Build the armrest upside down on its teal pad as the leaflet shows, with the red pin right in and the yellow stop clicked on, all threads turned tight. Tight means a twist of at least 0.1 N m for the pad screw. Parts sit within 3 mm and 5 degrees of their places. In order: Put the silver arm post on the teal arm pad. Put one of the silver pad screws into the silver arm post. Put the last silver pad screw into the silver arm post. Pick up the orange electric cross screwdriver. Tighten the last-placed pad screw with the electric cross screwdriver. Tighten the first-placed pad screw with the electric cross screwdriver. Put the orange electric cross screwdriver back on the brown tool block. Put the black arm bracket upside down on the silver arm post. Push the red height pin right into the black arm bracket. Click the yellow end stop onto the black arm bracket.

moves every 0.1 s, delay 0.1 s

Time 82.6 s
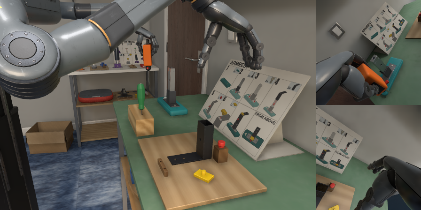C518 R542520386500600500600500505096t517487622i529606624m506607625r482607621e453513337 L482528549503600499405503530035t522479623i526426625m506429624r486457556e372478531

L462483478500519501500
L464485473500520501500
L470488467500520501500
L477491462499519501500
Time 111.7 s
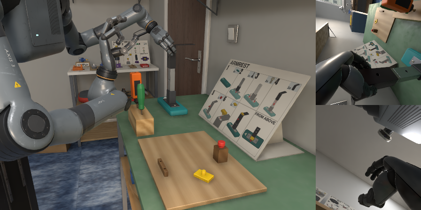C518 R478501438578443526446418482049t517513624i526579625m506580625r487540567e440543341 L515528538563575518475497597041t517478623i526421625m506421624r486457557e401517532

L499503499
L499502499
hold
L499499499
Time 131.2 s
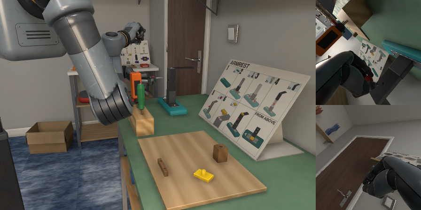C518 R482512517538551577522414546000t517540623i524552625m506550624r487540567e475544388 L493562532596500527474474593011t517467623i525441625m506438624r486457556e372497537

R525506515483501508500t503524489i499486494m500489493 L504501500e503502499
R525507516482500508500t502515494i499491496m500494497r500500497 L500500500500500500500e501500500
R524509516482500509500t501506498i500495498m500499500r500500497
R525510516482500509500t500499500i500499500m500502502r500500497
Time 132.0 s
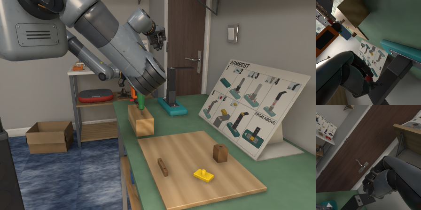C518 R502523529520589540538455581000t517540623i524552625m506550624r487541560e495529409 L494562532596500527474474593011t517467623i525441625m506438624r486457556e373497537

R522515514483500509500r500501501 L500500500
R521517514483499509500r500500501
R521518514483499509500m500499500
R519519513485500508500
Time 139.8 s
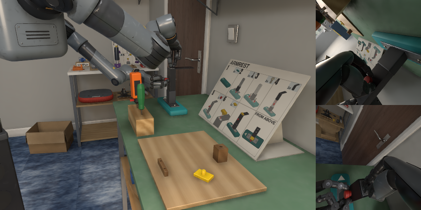C518 R517543538500600501542499591000t516538621i524549625m506550624r487541561e497516428 L508565537597497525475474593017t516470623i525439624m506434625r486457556e389501532

Lt501510500i502483500m500487499r500501505
Ri500502500 Li502483500m500492500r500501505
Ri500501500m500499499 Li501487500m500499501r500501506
Lr500501505
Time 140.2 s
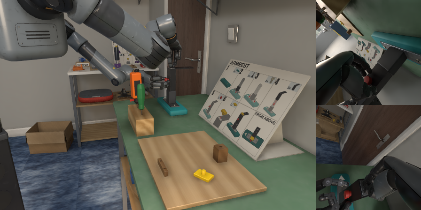C518 R517543538500600501542499591000t516539622i524550625m506550624r487541561e497516428 L508565537597497525475474593040t517480623i526423624m506423624r487458561e389502532

Li500498500m500502500r500501505
Rt503517494i500494497m500493496 Li500505501
Rt505530486i499487493m500487492r500500499 Li499507500
R500495499t506536481i499483491m500484490r500501498 L496500499m500501499
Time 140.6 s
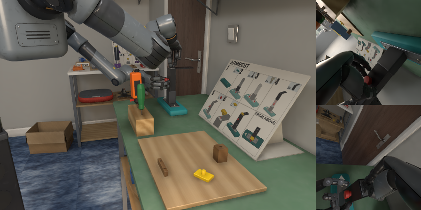C518 R517544538500600501542499591000t516540622i524549624m506548623r487541561e497516428 L508565537597497525475474593041t517480623i526421625m506425625r487460567e389502532

R500485498i499484491r500501497 L490500498t500500501i500504500
R499476487i499483490m500486491 L477498495
R498474472r500501498 L464495491
R497483458t506531483 L462483493m500500501
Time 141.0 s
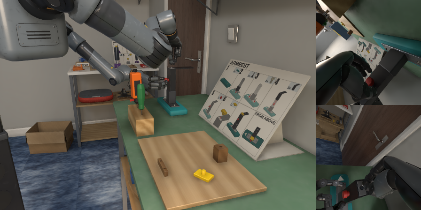C518 R517537534500600501542499591000t516545621i524551625m506548623r487542558e499516424 L502565535597497525475474593038t517481624i526426625m506426624r487460567e379500535

R496496449r500500499 L468468497e464475512
R497510445t505526485i499483492m500488492r500501498 L480456503e473467511
R498519446t504519489i499487494m500491494r500501498 L491451508
R498524448t502512493i499491496m500495497r500501498 L498448511
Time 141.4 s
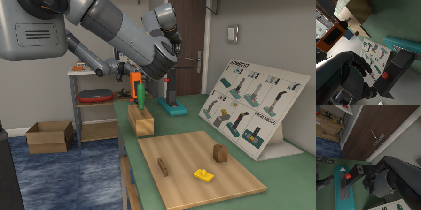C518 R516536513501600502542498591000t516546621i524552625m506548623r486543556e501525404 L490550535597497525475474593038t517481624i526426625m506426625r487460567e365488539

R497524449t501504497i500495498m500498499r500501498 L501446513
R496520456t500496500i500499500m500502501r500501498 L504446514e493466502
R497514466t500496501i500501501m500502502r500500501 L505447514e497466501
R499508480r500499503 L506455511
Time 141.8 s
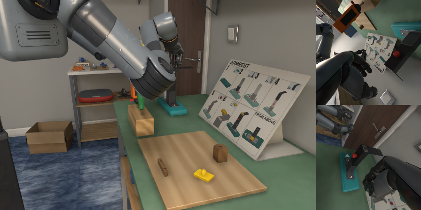C518 R515545493500600502541498591000t516542621i524552625m506550624r486544555e497530385 L490527540597497525475474593038t517481624i526426625m506426625r487460567e362474540

R500504492r500498504 L505467510
Ri500498499r500498504 L503482507
Rt502515494i499490496m500493496r500499503 L501493504
R500500500t504528486i499484492m500486491
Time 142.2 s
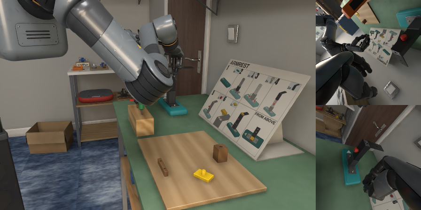C518 R515547490500600502541498591000t516540622i524552625m506551625r487542559e496530382 L492515544597497525475474593038t517481624i526426625m506426625r487460567e361469540

Rt504529484i499484492m500485490r500501498
Rt503520490i499489494m500490494
Rt502511495i499493497m500495497
Rt501503498i500497499m500498499r500501498 L500500499
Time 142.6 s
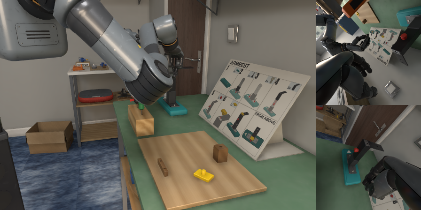C518 R515547490500600501541499591000t516545620i524551624m506549624r487542558e496530382 L492515544597497525475474593038t517481624i526426625m506426625r487460567e361469540

R500501500t500495501i500501501m500502501r500501498
Rt500494501m500502501 L499499499
Rr500499501
Rr500498503 L500500499
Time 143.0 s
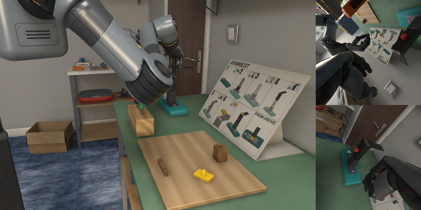C518 R515547490500600501541499591000t516541620i524553625m506551625r486543556e496530382 L492515543597497525475474593038t517481624i526426625m506426625r487460567e361469540

Rt501507498i500495498m500496498r500498504
Rt503522491i499488494m500489494 B500500499
Rt505533482i499481490m500483489r500500501 B500500493
Rt504524488i499487494m500488493r500501497 B500500483
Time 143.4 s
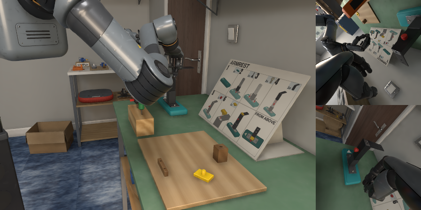C518 R515547490500600501542499591000t516544620i524551624m506549624r487541560e496530382 L492515543597497525475474593038t517481624i526426625m506426625r487460567e362469540

Rt502514493i499491496m500493496r500501497 B500500469
R502500498t501506497i500495498m500497498 L502499498 B500500457
Rt500499500i500499500m500501500r500501498 B500500447
Rt500494501i500501501m500502501r500501498 L502500498 B500500440
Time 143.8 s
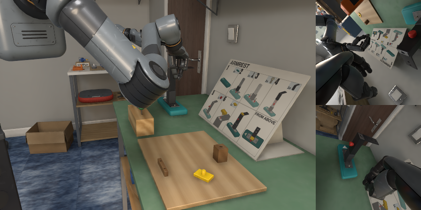C518 R522547477500600501550499586000t516545619i524552625m506550624r487542557e492530370 L504515533599497516484474595038t517481624i526426625m506426625r487460567e377469543

R500500499i500501501m500502501r500500501 B500500433
Rr500499503 B500500427
Ri500499500r500499504 L500499499 B500500423
R500500499t502514495i499491496m500493496r500499503 B500500421
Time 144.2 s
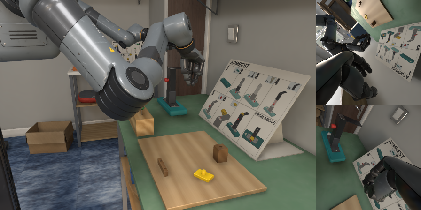C518 R532547450501600501567499574000t516540620i524553626m506552625r487542558e480530350 L526515508600497495504474596038t517481624i526426625m506426625r487460567e404469544

R500500498500501500500t504528487i499483491m500486491 L500500499500501500500 B500500420
Rt500491502i500502500m500502501r500498507 B500500421
Rt500491503r500499507 B500500425
Rt500492503 B500500431
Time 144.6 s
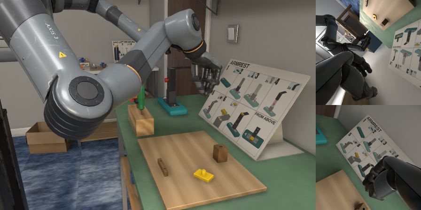C518 R536547416501600501583499556000t516542620i524552625m506551624r487540563e463530332 L545515473596497471527474593038t517481624i526426625m506426625r487460567e434469537

Rt500496502 B500500438
R500499501 B500500446
Rt501501501i500499500m500499500 B500500456
R500500502 B500500467
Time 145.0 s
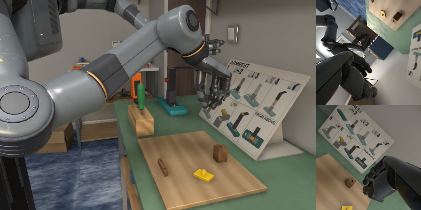C518 R534547390501600501591499541001t516535623i524553625m506553625r487541567e448530321 L553515446589497455543474586038t517481624i526426625m506426625r487460567e454469529

L499500502500499500500 B500500479
R500500502500499500500t500503500 B500500490
R500499502t500503500 L499499503
Rt500504500
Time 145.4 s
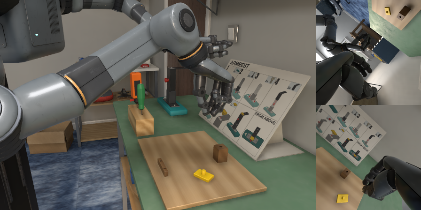C518 R533547383501600501593499536000t516538623i524552625m506552625r487541567e445530319 L554515437587497451547474584038t517481624i526426625m506426625r487460567e458469527

Rt501504500i500499499m500499499
Rt501505498i500496498m500496498 L500500499
Rt503519492i499489495m500490494r500500498
Rt502517493m500491495r500500497
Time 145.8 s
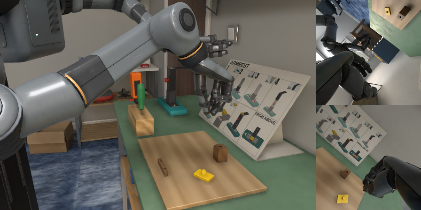C518 R533547383501600501593499536000t517541623i524552624m506550624r487541567e445530319 L554515438587497451547474584038t517481624i526426625m506426625r487460567e458469527

Rt501508497i500494498m500496498
Rt501499500i500499500m500501501r500500497
Rr500500497
hold
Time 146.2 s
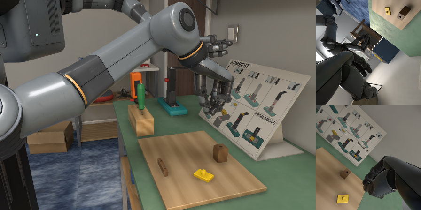C518 R533547383501600501593499536000t517541623i524552625m506549624r487541563e445530320 L554515438587497451547474584038t517481624i526426625m506426625r487460567e458469527

Rt500497500i501504501m500499499
Rt500486503i502521504m500492488
Rt498468503i503536503m500488470r500500502
Rt500456501i504540500m500493461r500500504
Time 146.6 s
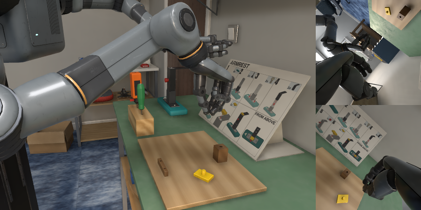C518 R533547383501600501593499536004t517533624i525564628m506544617r487541561e445530320 L554515438587497451547474584038t517481624i526426625m506426625r487460567e458469527

Rt501462497i504534495m500502465r500500505
Rt501476496i502521495
Rt500488497
Rm500502497
